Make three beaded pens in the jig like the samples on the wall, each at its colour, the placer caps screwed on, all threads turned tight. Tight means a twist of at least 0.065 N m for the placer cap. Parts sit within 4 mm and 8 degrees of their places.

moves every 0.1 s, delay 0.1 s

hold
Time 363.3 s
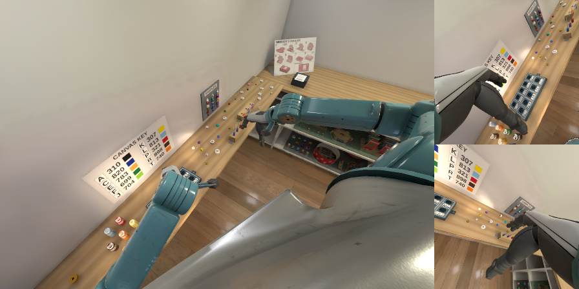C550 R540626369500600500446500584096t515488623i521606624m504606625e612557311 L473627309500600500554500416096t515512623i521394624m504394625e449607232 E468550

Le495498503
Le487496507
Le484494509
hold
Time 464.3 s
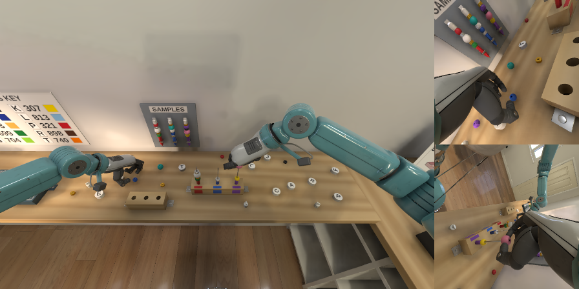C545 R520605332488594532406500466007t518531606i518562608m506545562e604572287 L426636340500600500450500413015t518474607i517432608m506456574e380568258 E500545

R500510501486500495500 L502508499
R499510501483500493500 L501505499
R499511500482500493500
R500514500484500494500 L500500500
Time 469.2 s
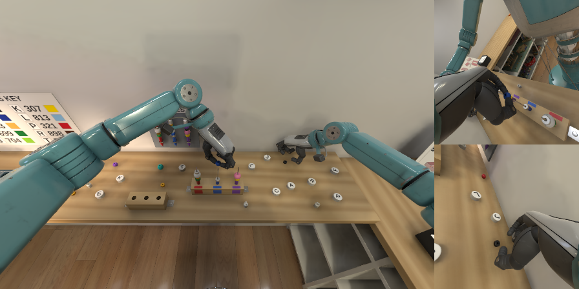C545 R575631363501600500435501576018t516524606i517570607m506543574e613573279 L505601330500600500413500550003t518467606i518442608m506455563e433563301 E500545

L500511501
L500512501
L500509500
hold
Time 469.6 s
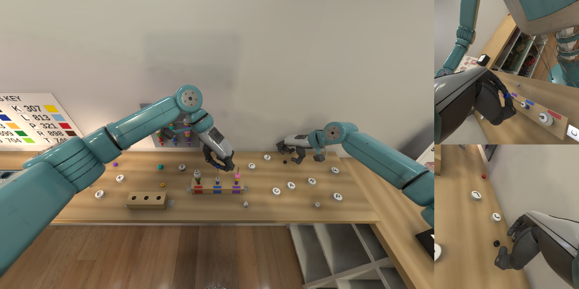C545 R575631363501600500435501576018t516524606i517570607m506543574e613573279 L505605330500600500413500550003t517467606i518442608m506455563e433565300 E500545

L500500500
hold
hold
R499505499t500501500 L499508502
R498511498t500503499i500498499m500500499 L498517503
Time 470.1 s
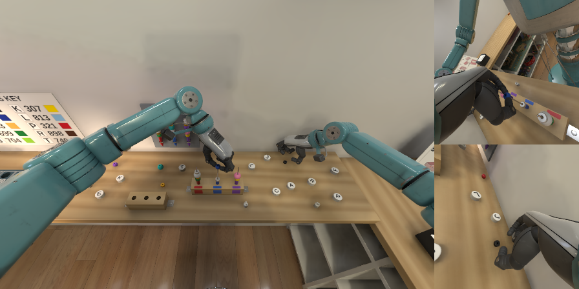C545 R575631363501600500435500576018t516524606i517570607m506543574e613573279 L505607331500600500413500550003t517467606i518442608m506455563e433566300 E500545

R498514498t500502500i500498500m500500501 L498525502
R499513499i500499500m500500501 L499528500e501509497
R499510499t500502500i500498500m500500499 L500525500
R499508499t500499500i500500501m500501500 L500519500
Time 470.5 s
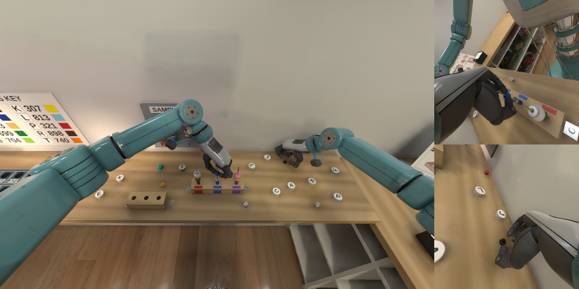C545 R575637362501600500435501576014t517526606i517568607m506543574e612575279 L505617331500600500413500550003t517467606i518442608m506455563e434569299 E500545

Rt500501499i500498499m500500499 L500510500
Rt501501500i500499500m500500501
R499500500i500498500m500499500
Rt501503499i501497499m500500498
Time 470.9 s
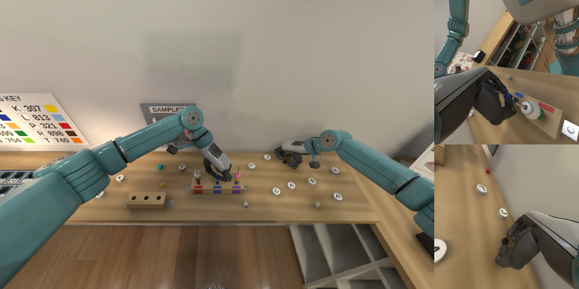C545 R574638362501600500435500576013t517527606i517567607m506543574e611576279 L505620331500600500413500550003t517467606i518442608m506455563e434571298 E500545

Rt500501500i500499500m500501500
Rt500499501i500501501m500500501
Rt500503501i500496501 Lt500498499i501504498
R500502500 L500501500t500501500i500501500
Rt500504500i500495500 Li500499500
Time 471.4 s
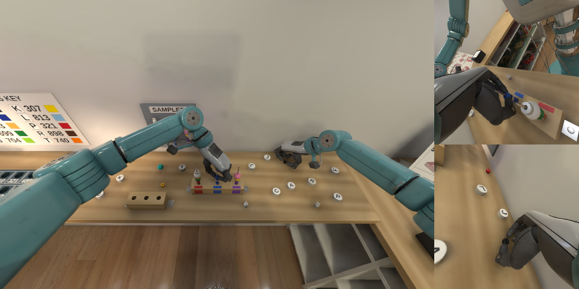C545 R574638362501600500435500576008t517530607i518563608m506543574e611576279 L504620331500600500413500550004t517467607i518441608m506455563e434571298 E500545

Rt500503500i501495500 L501500500t500502500i500499500
Ri500495500 L501493500t500502500i500498499
Ri500498500 L500484500t500503501i500497499
Rt500500499i500499499 L499473500t500507500i499491499m500501504
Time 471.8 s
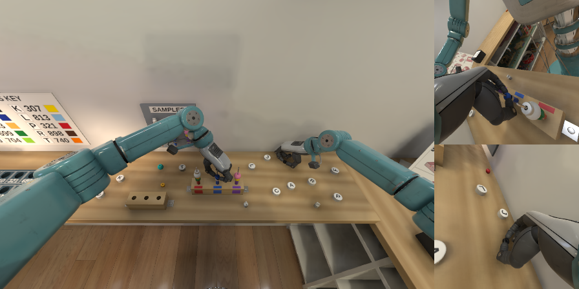C545 R574638363500600500435500576004t517532607i518559608m506543574e611576279 L505618331500600500413500550007t517469607i518439608m506455563e434570299 E500545

Rt501502498i501497498m500500497 L499463500500498500500t500505500i499493500m500501506
R501497500500499500500t501504497i501495497 L495463500500495500500m500500506
R500488499500496500500i501496498m500500497 L487472498500491500500m500500506
R494479497500492500500t500505498i501494498m500500497 L475484497500487500500m500500506
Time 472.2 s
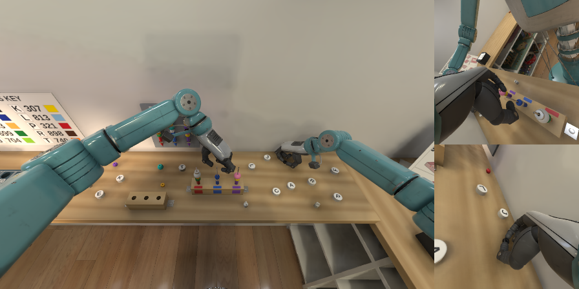C545 R574636362500600500433500575002t518534605i519559607m506543571e612575279 L502603331500600501410500543016t517475607i517432608m506456570e428565300 E500545

R486473493500487500500m500500497 L464494497499483500500e456500486
R479472489500483500500m500500497 L457501498499482500500m500500502e452501481
R475475486500481501500m500500497 L455504499500482500500
R473477485500481501500 L455506502500481500500
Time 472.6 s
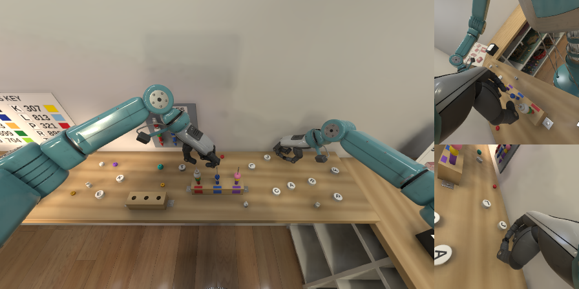C545 R568626358500600500420500560002t518534606i519558608m506543568e613572280 L487602330500600500402500522016t517475607i517432608m506456574e409565292 E500545

R472477484500482500500m500500497 L455507504500481500500
R471478484500482500500 L456508506499481500500
R471479484499482500500 L456510508499481500500
R471480484499482500500m500501498 L457511510500481500500
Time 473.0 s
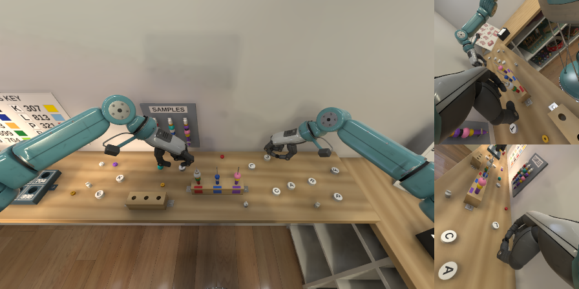C545 R556616352500600501407500536002t518534606i519558608m506543565e611570283 L468605332500600500400500493016t517475607i517432608m506456574e394565280 E500545

R470480484500481500500 L458512511500482500500
R470481483500481500500e490493512 L459513513500482500500
R470482483499482500500e488493513 L459514515500481500500
R469484483499482501500e485495513 L460515516501481500500
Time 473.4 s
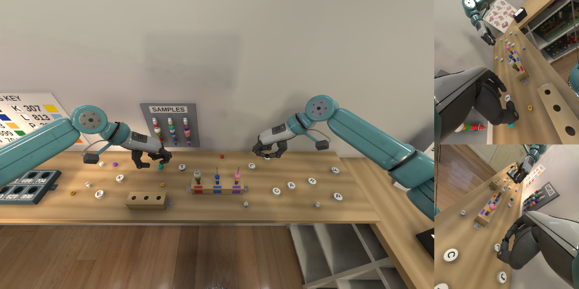C545 R543608344500600501400500509002t518534606i519558608m506544563e606567288 L450610336500600500406500466016t517475607i517432608m506456574e386565271 E500545

R468486482500482501500 L460515516501481500500
R468488482500482500500 L461515517500481500500
R467490482500482500500 L461515517500481500500e494497492
R470493484499484500500 L461515517500481501500
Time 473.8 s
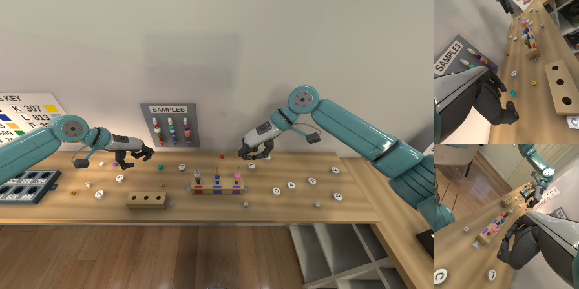C545 R529602336500600501402500482002t518534606i519558608m506544563e598566294 L433616344501600500420501441016t517475607i517432608m506456574e383564266 E500545

R476496487499487500500 L460516517500481501500
R485498491500492500500 L461516517500481500500
R493500496500496500500 L461515517501481500500
L462515516501482501500
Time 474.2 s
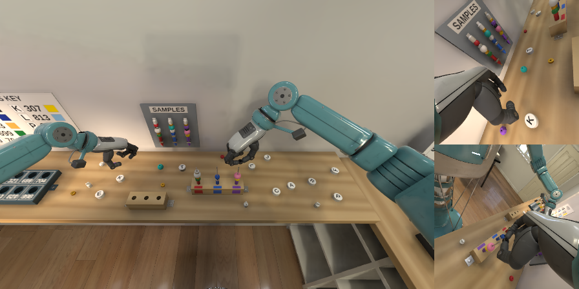C545 R520601331500600500406500466002t518534606i519558608m506544563e593566296 L415623351501600500440500420016t517475607i517432608m506456574e382565265 E500545

L462515516500482501500
L467513515500484500500
L474510512501487500500
L484506507500492501500
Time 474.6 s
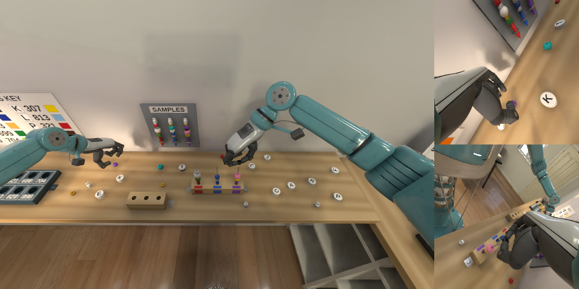C545 R520601331500600500406500465002t518534606i519558608m506544563e593566296 L399630358501600500463500407016t517475607i517432608m506456574e384567266 E500545

Rt499503499i501494497m500501500 L493502503500497501500
hold
hold
R500506499 L503506498
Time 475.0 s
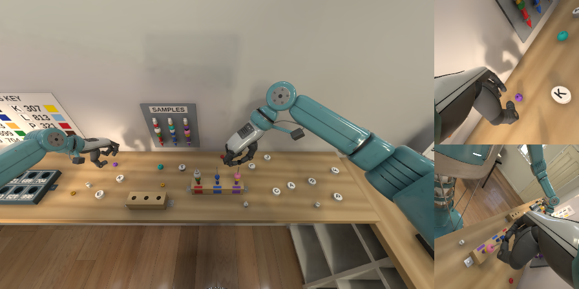C545 R520601331500600500406500465003t518534606i519558608m506545563e593566296 L397630359500600500466500406016t517475607i517432608m506456574e384567267 E500545

R500513499 L505511497
R500514499 L506513497
R500511500 L505513498
R500514500 L504512499
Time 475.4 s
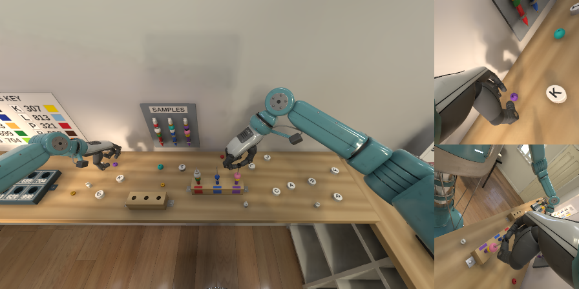C545 R520606331500600500406500465003t518534606i519558608m506545563e593569295 L399635357500600500466500406016t517475607i517432608m506456574e385569266 E500545

R499518500 L503509499
R499518500
R500515500 L501501500
R501509500
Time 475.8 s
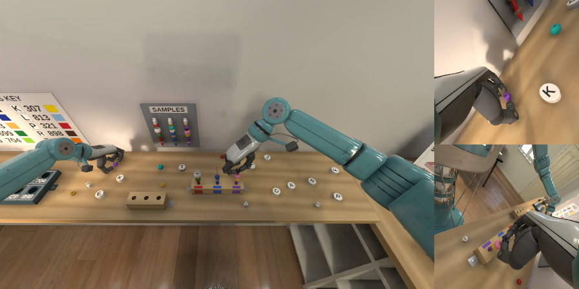C545 R520612331500600500406500465003t518534606i519558608m506545563e592572294 L400638357500600500466500406016t517475607i517432608m506456574e386570267 E500545

L500500500
R500501500
hold
Ri501495497 Lt500497500i500503500
Rt500501500i500498499 Lt500495500i500505500
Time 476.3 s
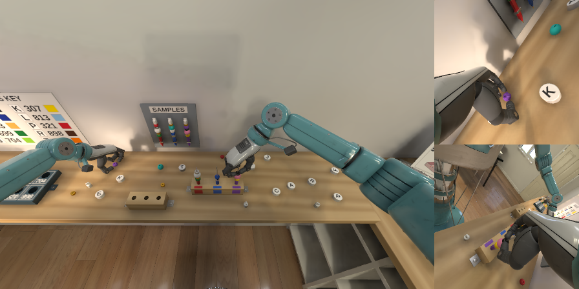C545 R520614331500600500406500465003t518534606i519558608m506545563e592572294 L400638357500600500466500406016t517475607i517432608m506456574e386570267 E500545

Rt500499500i500501500 L500501500i501505500
Rt500498500i500501500 Lt500497500i501505500
R500498500t500498500i500502500 Li501505500
R500490500t500497500i500502500 Lt500498500i500505500
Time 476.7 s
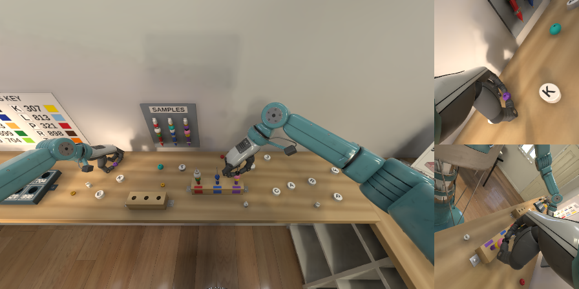C545 R520614331500600500406500465006t518532606i518560608m506545563e592572294 L400638357500600500466500406008t517470607i518438608m506456574e386570267 E500545

R500480500500501500500t499495500i499506500m500499502 L500499500t500501499i500501499
R503474500500506500500t500495501i499507500m500499505 L500492500500501500500t500499498i500502498m500500499
R506473499500511500500t500497500m500498507 L503483499500504500500t501496497i501504497m500500497e494490499
R514480498500515500500m500499507e524491492 L513478497500508500500
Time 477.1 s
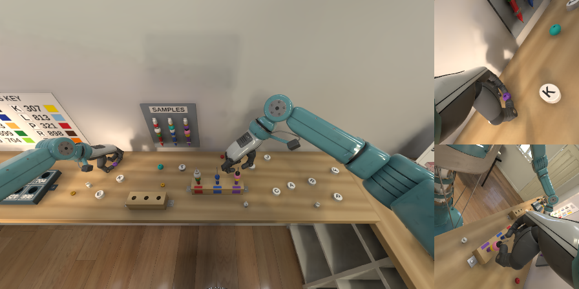C545 R521605331500600500404500471014t517527607i518566608m506544567e595569294 L400636357500600500465500406007t517470606i518440607m506456573e385568266 E500545

R522488497500517500500m500500506 L525477495500512500500t500495499i501505499m500500497
R526494497500518501500 L537479492500515500500m500500497
R527498496500519501500 L546481490500517500500i501506498m500500497
R528499496500519500500 L549482489500518500500t500495498i501507497m500500497
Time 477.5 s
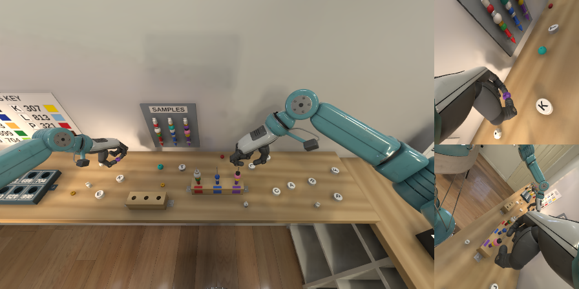C545 R530600330500600500400500497014t517526606i517568608m506543574e608567287 L412626354499600500447500415005t518468606i518440608m506456569e384566266 E500545

R528499497500518500500 L550482489500519499500m500500497
R528500497499518500500 L551482489499519499500
R527499496499518500500 L551482489499519500500m500500497
R527499496500518500500 L551482489500519500500e511498517
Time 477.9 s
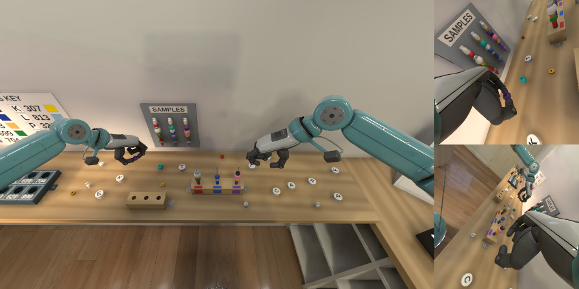C545 R542600328500600500403500524014t517526606i517568608m506544574e619565277 L434618350500600500426500433005t518468606i518440608m506456566e387566271 E500545

R528499496500518500500 L550482488500519499500
R528499496500518500500 L550482488500518499500t500496498m500499498
R527499497500518500500 L550483489500518500500
R527499497500518500500 L551484489499519500500
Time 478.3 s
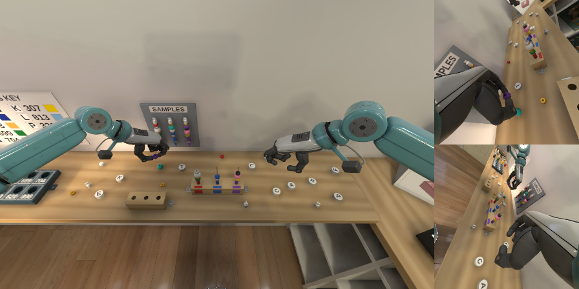C545 R554599327500600500413500550014t517526606i517568608m506544574e628561266 L456610345500600501410500456005t518468606i518440608m506455563e394566280 E500545

R528499497500518500500 L551485489499519500500
R528499496500518500500 L552487488500519500500
R527499496500518500500 L552489488500518500500e532497523
R524499497500517500500 L552490489500518499500e536496523
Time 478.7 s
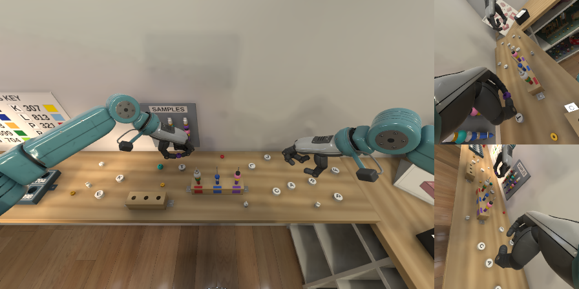C545 R567599325500600501432499574014t517526606i517568608m506544574e635556256 L481604340500600500401500486005t518468606i518440608m506455562e407565290 E500545

R520500498500514500500 L552491489500519499500e540496522
R512500498500508500500 L553494488500519500500
L552495488500518500500
L550497489500517500500
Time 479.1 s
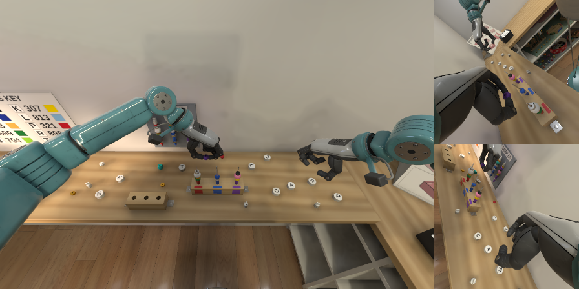C545 R573599324500600501443499582014t517526606i517568608m506544574e637552252 L504601335500600500401500514005t518468606i518440608m506455562e425564299 E500545

L546497490500515500500
L536499492500512500500
L524499495500509500500
L512500497
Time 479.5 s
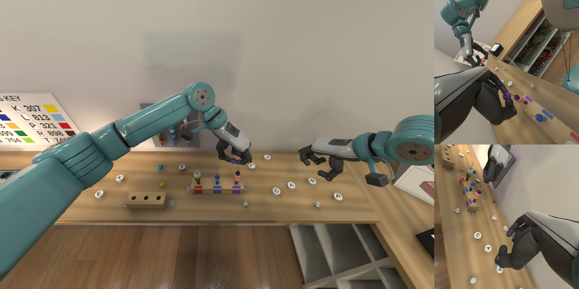C545 R573599324500600501443499582014t517526606i517568608m506544574e636553252 L519600332500600500405500531005t518468606i518440608m506455562e441562302 E500545

hold
hold
hold
hold
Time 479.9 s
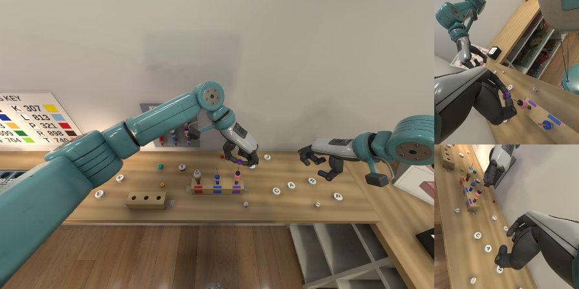C545 R573599324500600501443499582014t517526606i517568608m506544574e637553252 L521600331500600500406500534005t518468606i518440608m506455562e442562302 E500545

L500506501
L500512501
L500513500
L500510500
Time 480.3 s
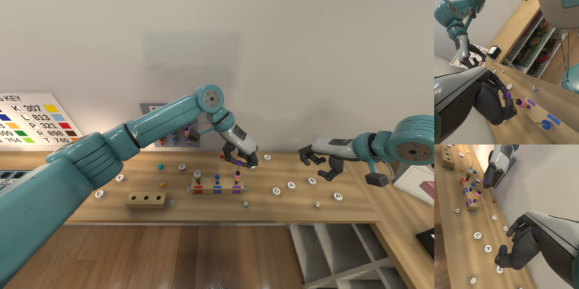C545 R573599324500600501443499582014t517526606i517568608m506544574e637553252 L521604331500600500406500533005t518468606i518440608m506455562e443564302 E500545

L500511500
L500514500
L500515500
L500514500
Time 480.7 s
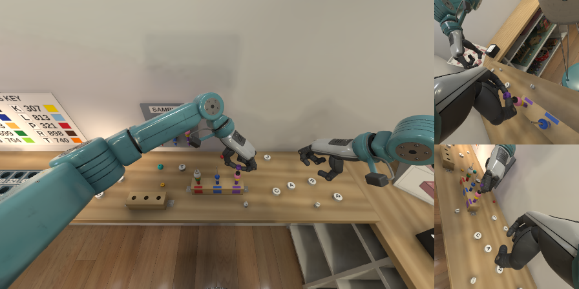C545 R573599324500600501443499582014t517526606i517568608m506544574e637553252 L521609331500600500406500533005t518468606i518440608m506455562e443567301 E500545

hold
L500503500501501500500
L500500500
hold
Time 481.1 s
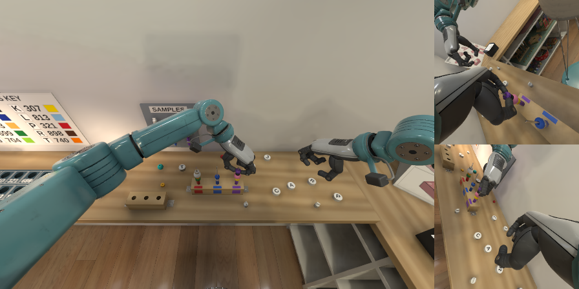C545 R573599324500600501443499582014t517526606i517568608m506544574e637553252 L521612331500600500406500534005t518468606i518440608m506455562e443568300 E500545

hold
hold
Lt499497499i501505498
L500501500t500499499i500502499
L500500500t500501500i500499500
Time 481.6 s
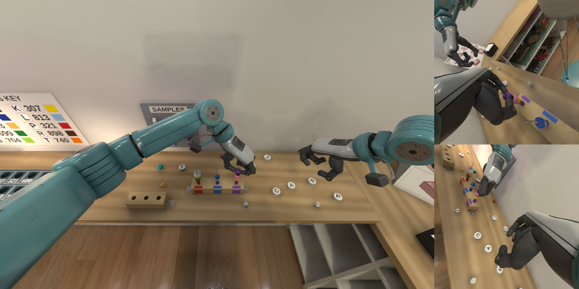C545 R573599324500600501443499582014t517526606i517568608m506544574e637553252 L521612331500600501406500534005t518468607i518440608m506455562e443568300 E500545

L500498500t500502500
L500488500t500503501i500499500
L498479500t500503501i500498500e495488504
L492475500t499505500i499493499m500501502e490487505
